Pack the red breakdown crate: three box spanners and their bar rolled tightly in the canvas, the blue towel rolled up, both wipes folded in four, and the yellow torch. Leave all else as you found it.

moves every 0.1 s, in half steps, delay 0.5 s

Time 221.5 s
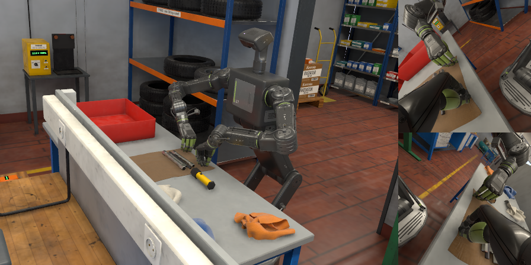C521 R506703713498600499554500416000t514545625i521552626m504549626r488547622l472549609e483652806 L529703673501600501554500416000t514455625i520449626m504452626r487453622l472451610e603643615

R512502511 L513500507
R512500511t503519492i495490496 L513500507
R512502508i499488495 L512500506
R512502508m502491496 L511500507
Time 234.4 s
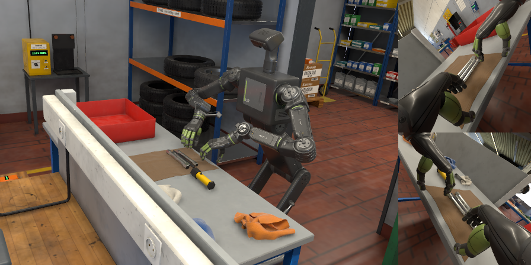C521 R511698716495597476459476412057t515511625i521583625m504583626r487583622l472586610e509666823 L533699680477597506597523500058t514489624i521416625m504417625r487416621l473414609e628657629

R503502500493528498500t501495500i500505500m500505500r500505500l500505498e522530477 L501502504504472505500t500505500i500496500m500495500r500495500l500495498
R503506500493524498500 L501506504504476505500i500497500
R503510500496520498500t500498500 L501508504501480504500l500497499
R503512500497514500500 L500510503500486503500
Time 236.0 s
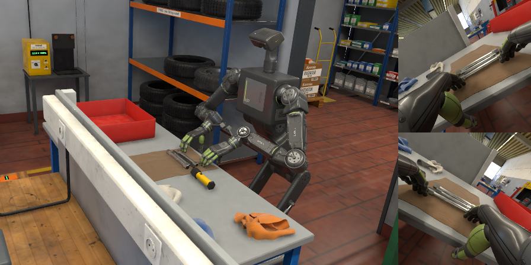C521 R511707715483594469420469449081t515499625i521595626m504595626r487596622l472596607e525684816 L533707681465594498580531551082t515502624i521405625m504405625r487404621l472404606e626678643

R512498508 L513500510m500503500
R512498508m501499499 L513498510m500504500
R512498508m501499499 L512498508m500505500
R512498508 L513500507
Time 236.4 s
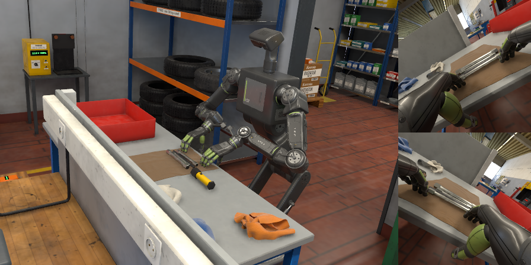C521 R512707716483594469420469449082t515499625i521595626m504596626r487596622l472596607e525685817 L534707682465594498580531551083t515502624i521405625m504403625r487404621l472404606e627678644

R512498508e500498503 L513500507m499504501
R512498506m499500501e500498503 L513498507m499505501
R512498506 L512498508
R513498507 L512500508m499506500
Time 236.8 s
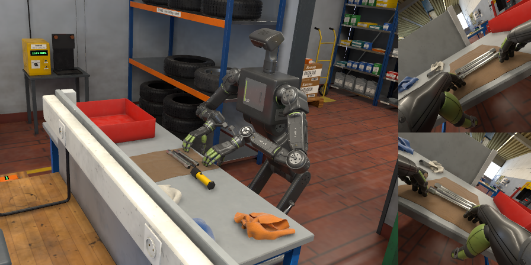C521 R514707717483594469420469449082t515499625i521595626m504596625r487596622l472596607e526685818 L536707683465594498580531551083t515502624i521405625m505403625r487404621l472404606e628678644

R512500508 L515500509
R512500508 L515500509m499506500
R512498508 L513500507m499506500
R511498507 L511500507
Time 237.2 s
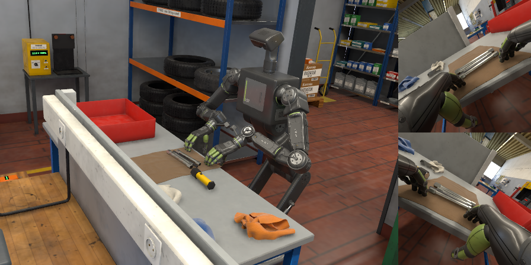C521 R517707719483594469420469449082t515498625i521595626m504595625r487596622l472596607e527685819 L539707685465594498580531551083t515502624i521405625m504403626r487404621l472404606e630679645

L508500504m499506500
hold
hold
hold
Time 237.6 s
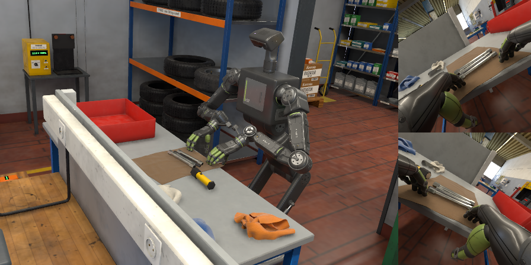C521 R519707720483594469420469449082t515498625i521595626m504596626r487596622l472596607e528685821 L541707686465594498580531551082t515502624i521405625m504404625r487404621l472404606e631679645

R500502500 Lm499506500
R500506500m501499499
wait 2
Lm500506500
hold
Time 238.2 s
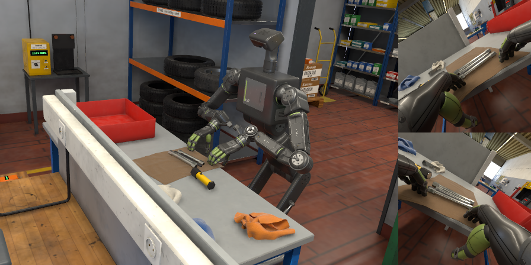C521 R520707721483594469420469449082t515498625i521595626m504596626r487596622l472596607e529685821 L542707687465594498580531551082t515502624i521405625m504404625r487404621l472404606e632680646

Rm500498501 L501502502
R504506502497500503500 L501504502497500505500e502500499
R507508502494500508500m499498501 L504506502495500509500
R508510504493500511500 L504508502493498511500
R509510505493500511500m499497501 L504508502492498512500
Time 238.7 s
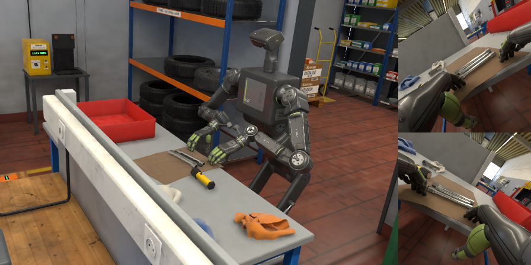C521 R520708721483593469420468449082t515498625i521595626m505596624r487596622l472596607e529685822 L542707687465594498580531551082t515502624i521405625m504405625r487404621l472404606e632680646

R508510506492500512500m500496501 L504508502492500512500
R507510505492500512500r501500500 L504506502493500513500
R508508504493500511500m500495501 L503506503494500512500
R509508505493500511500m500494500 L503508503493500511500
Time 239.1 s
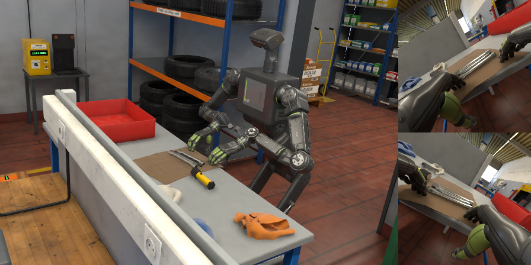C521 R521708721479591466422463450082t515499625i521595626m504597625r487596622l472596607e531686823 L543707687460592495579537550082t515502624i521405625m504405625r487404621l472404606e633680646

R507508505493500511500 L504508502493500511500m500503501
R507508505493500511500 L503506503493500511500
R508508504493500511500m499494500e508498506 L501506502493500511500
R508508504493500511500 L501506502493500511500
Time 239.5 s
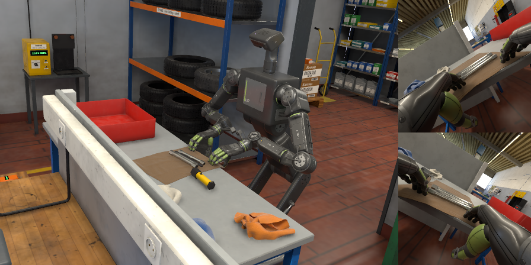C521 R521710722470587460426453453083t515499625i521595626m504598626r487596622l472596607e534686826 L543709687451587490574547547081t515502624i521405625m504406625r487404621l472404606e636681648

R507508505495500509500 L501506502493500511500m500503500
R507508505495500509500 L501506502493500511500
R507508505493500511500m500495500 L501506502493500511500
R508508504494500508500 L501506502495500509500
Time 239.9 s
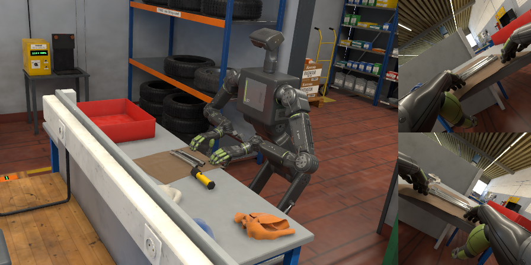C521 R523711722463581456430444456082t515499625i521595626m504596626r488596622l472596607e537686828 L543710688444582485570556544081t515502624i521405625m504406626r487404621l472404606e639682649

R505504503495500504500 L501504502498500507500m500503499
Rm500494499
R500502500
Lm500503500
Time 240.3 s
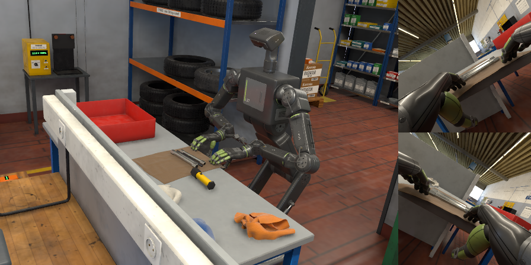C521 R523712723456576452435436458082t515499625i521595626m504596626r488596622l472596607e539686830 L543711688438576481565564541081t515502624i521405625m504405626r487404621l472404606e641683651

hold
Rt500502500i500498500m500495500r500498500l500499500 Lt500498500i500501500r500503500l500502501
R496496498t500503500m500497500r500493500l500495502 L497496500r500502500
R491490495t500501500m500499501r500498500l500498501 L496490498t500496500i500503500m500505500r500504500l500503501
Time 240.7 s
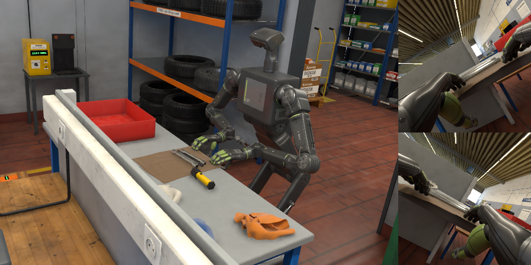C521 R524712723454573450437433460082t515499625i521595626m504595625r488596622l472596607e541686830 L543711688435573479562567540082t515502624i521405625m504405625r487404621l472404606e641683652

R487488493t500502500i500499500m500498501r499494500l500497501 L496488498t500495500m500502500r500506500l500505502
R487488493t500509500i500495500m500497500 L496488495t500497500i500503500m500503500r500503500l500501501
R489488493t500503500m500495500r500497500l500499500 L496490495t500494500i500503500r500506500l500505501
R492490494t500503500i500496500m500495500r500497500l500499500 L495492497t500497500m500503500r500503500l500503501
R492492494i500499500m500499500r500496500l500497500 L495492497t500496500i500502500m500501500r500505500l500504500
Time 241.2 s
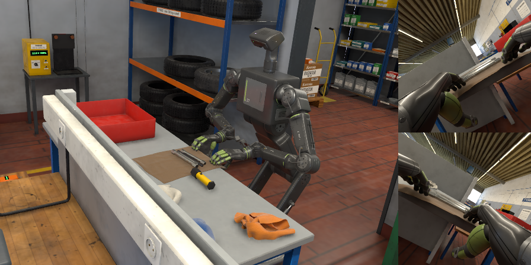C521 R523712723454573450437433460078t515501625i521593626m504594625r488593622l473592608e540686830 L543711688435573479563567540079t515500624i521406625m504406625r487406621l472405607e641683652

R492494496t500507500i500497500m500499500r500496500 L495492497t500490500i499506500m500503500
R493494498t500503500i500495500m500495500r500497500l500497500 L495494497t500497500m500505500e491498492
R495494497t500503500m500495500r500496500l500497500 L495496497t500494500i500504500m500503500r500503500l499500499
R495494497t500502500i500495500m500495500 L495496497t499500500i500502500m500502500l499497499
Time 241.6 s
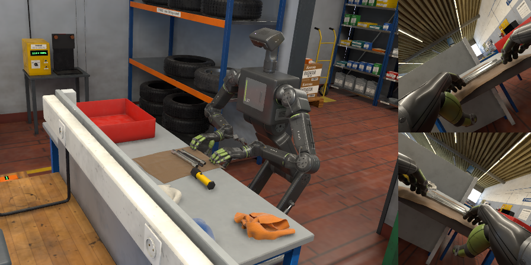C521 R521710721454573450437433460069t515506625i521589626m504590625r487589622l473590609e539686829 L542709687435573479563567540070t515495624i521410625m504410625r487412621l473412609e641683651

R495494497i500495500m500495500r500495500l500496500 L495494497t500497500i500502500r500504500l499501498
R495496497t500503500i500495500m500495500 L495494497t500491499i500506500m500503500r500504500
R495496497t500503500i500495500m500495500r500495500l500495500 L493494495t500496500m500505500r500505500l499500498
R493494495t500503500i500496500m500495500 L493494495i500505500l500501499
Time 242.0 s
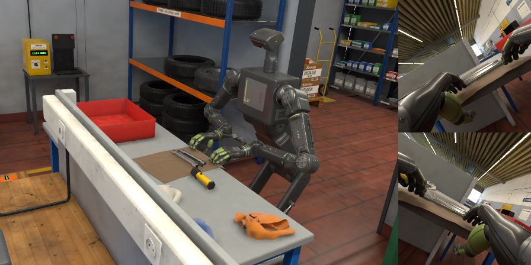C521 R519709720454573450437433460061t515509625i521585626m504586625r487585622l473586609e538686829 L541708686435573479563567540059t515488624i521415625m504414625r487415621l474417611e640682650

R493494495t500504500i500495500m500495500r500495500l500495500 L495494497t500499500i500505500m500505500r500505500l500505500
R495494497t500504500m500496500 L495496497t500498500i500505500m500505500
R495494497t500505500i500495500m500495500r500495500l500495500 L495496497t500497500i500505500m500505500r500505500l500505500
R496494498t500505500 L495494497t500497500i500504500m500505500l500504500
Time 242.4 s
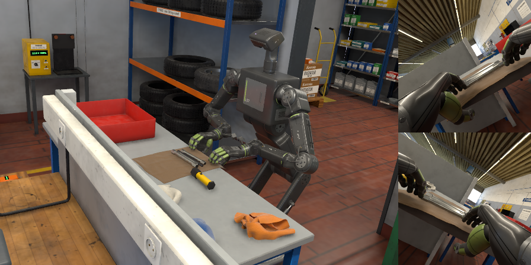C521 R518708719454573450437433460053t515512625i521579626m504580625r487580622l473582609e537687828 L540707685435573479563567540050t515483624i521419625m504416625r487420621l473419609e639682649

R496494498t500505500i500496500m500496500r500497500l500497500 L496492498t500497500i500504500m500505500r500504500l500504500
R499492498t500505500i500498500r500498500 L497492500t500497500m500505500r500502500
R500492500t500506499i500496500r500498500l500498500 L500492500t500499500i500501500m500501500r500504500l500504500
R500492500t500503500i500499500m500498500r500498500 L500492500t501492499i500504499m500501500r500504500l500504500
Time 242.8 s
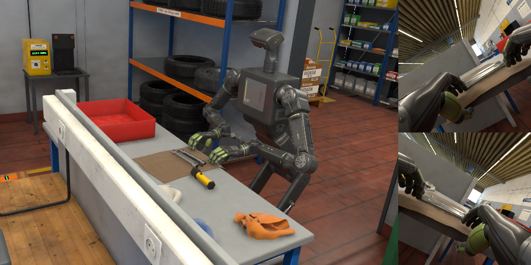C521 R517707719454573450437433460043t515516625i521574626m504575625r487575622l473577609e536687827 L538706684435573479563567540043t515481624i521425625m504422625r487425621l473423609e638682649

R500490500t500505499i500497500r500498500l500497500 L500490500t500496500i500503500m500504500r500502500l500502500
R501490502t500507498i500497499m500498499r500494500l500494500 L501490502t500498500i500501500m500501500r500503500l500503500
R501490502t500508498i500496499m500498499r500493500l500493500 L503490500i500500501m500502501r500501500l500501500
R501490502i500497499m500498500e492496499 L503490500t500499500i500501500m500501500r500504500l500504500
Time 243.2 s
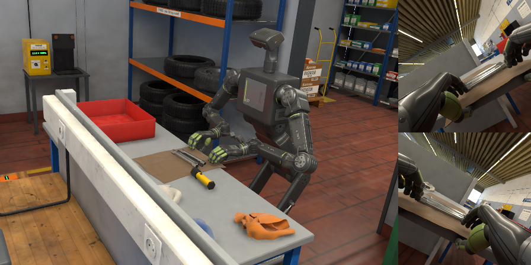C521 R516705718454573450437433460034t515522625i521570626m504570625r487571622l473573609e536687827 L538705684435573479563567540034t515478624i521430625m504428625r487429621l472427609e637682649

R500490500 L501490502t500491498i500505499m500503499
R500492500m500499500 Lt500499500i500502499m500501499l500503500
Rt500503500i500499500m500499500l500499500 L500496500t500493498i500505499m500503499r500502500l500503500
Rr500499500 Lt500502501i500499501m500500501l500501500
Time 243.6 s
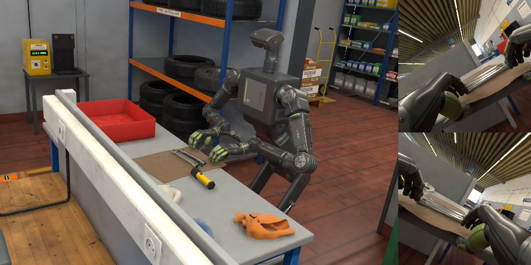C521 R516704718454573450437433460026t516526624i521566625m504568625r487567622l472569609e536686827 L538703684435573479563567540028t515474624i521432625m504430625r487433621l472431609e637682648

Ri500499500m500499500l500499500 Lt500495499i500502500m500501500
Rt499497501i500502501m500500501r500504500l500504500 Lt500504502i500497501m500500501r500496500l500496500
Ri500503501r500505500l500505500 Lm500501500
Rt499496501
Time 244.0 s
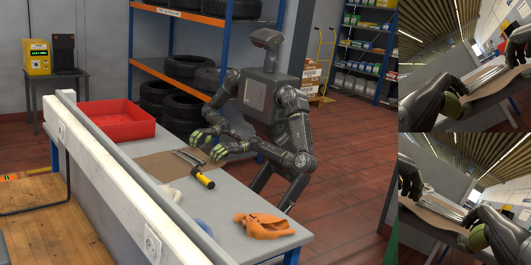C521 R516702718454573450437433460021t516530623i521564624m504567625r487562621l472565609e535686827 L538702684435573479563567540022t515470623i521435625m504432625r488436621l472434609e637681648

Rt500498500 L498500501t500502500
Rt500499500m500500499
L500500500
hold
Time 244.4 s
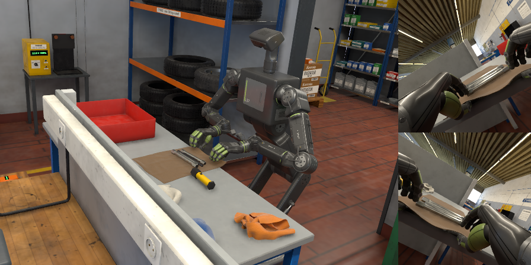C521 R516702718454573450437433460021t515529624i521565625m504566625r487564621l472566609e535686827 L538701684435573479563567540021t515470624i521435625m504433625r487435621l472434609e637681648

hold
hold
hold
R500496500t500501500i500499500r500496500l500495500 L500496500t500498500i500502500r500506500l500505500
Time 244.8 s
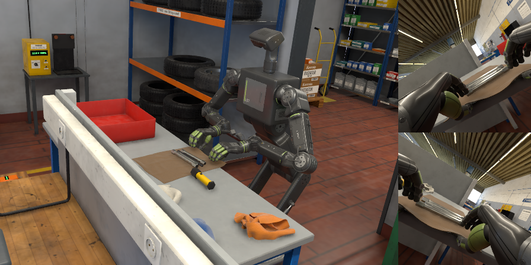C521 R516702718454573450437433460024t515527624i521566625m504566625r487567622l472569609e535686826 L538702684435573479563567540024t515473624i521434626m504434625r487433621l472432609e637682648

R500494500t501505499i500497499m500499500r500494500l500494500 L500494500t500494499i500504499m500501500l500506500
R500494500t501511498i500494499m500498500r500495500 L500494500t500497500i500502500
R500496500 L500494500t500493498i500504499m500502499r500503500
R497496500t500499500i500501500m500501500r500499500 L499496498t500499500i500501500m500501500
R497496500t500501500i500499500m500498500r500498500l500498500 L497496500t500495499i500503499m500502500l501501500
R499498498t499496501i500501500m499500500 L497498500t500502501i500499501m500499501
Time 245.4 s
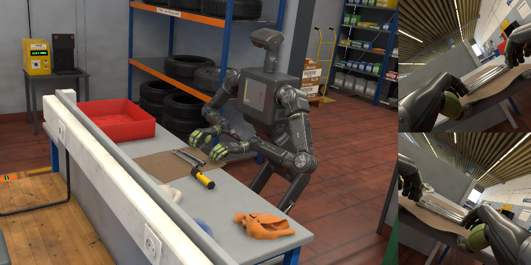C521 R516702718454573450437433460024t515527624i521566625m504566625r487565622l472567609e535686826 L538701684435573479563567540023t515472624i521434626m504434625r487436622l472434609e637681648

R499498498t500504500i500497500m500498500 L497498500t500496499i500503499m500501499r500501500
R497498500t500497501i500502501m500501500 L497498497t500502501i500499501m500501500l500501500
R497498500t500503500i500499500m500499500r500499500 Lt500495499i500502499m500503499r500501500l500501500
R500502500t500501501i500497500m500496500r500495500l500496500 L501502502t500499501i500503501m500504501r500505500l500505500
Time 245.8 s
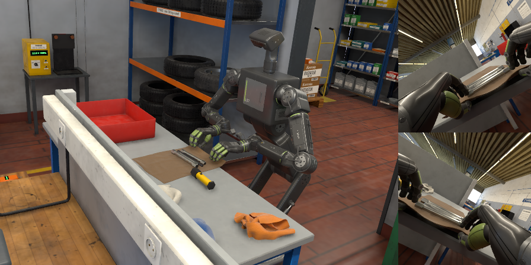C521 R516701718454573450437433460014t516534623i521562625m504565625r487561622l472563609e534686826 L538701684435573479563567540016t515467623i521438625m504435625r487440622l472438609e637681648

R504504502i500496500 L504504505t500498501m500504501
Rt500503500m500496500r500495500l500495500 Lt500499501i500503500m500504500r500505500l500505500
Rt499504500i500496500m500496500r500495500l500495500 L503500500t500497501i500506500m500505500r500505500l500505500
Ri500496500m500496500r500495500l500495500 Lt500495500m500505500r500505500l500505500
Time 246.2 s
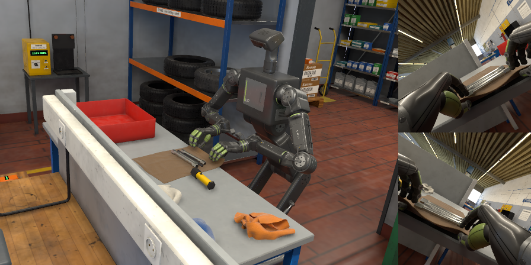C521 R515701718454573450437433460014t515534624i521562625m504564625r487559622l472561609e534686826 L537700684435573479563567540014t515466623i521439625m504436625r487441622l473439609e637681648

Rt500503500i500496500m500496500r500495500l501495500 Lt500495500i500505500m500505500r500505500l500505500
Rt500504500i500496500m500495500r500495500l501495500 Lt500494500i500506499m500505500r500505500l500505500
Rt500504500i500495500 Lt500494500i500506499m500505500
Rt500504500i500495500m500495500 Lt500493500i500507499m500505500
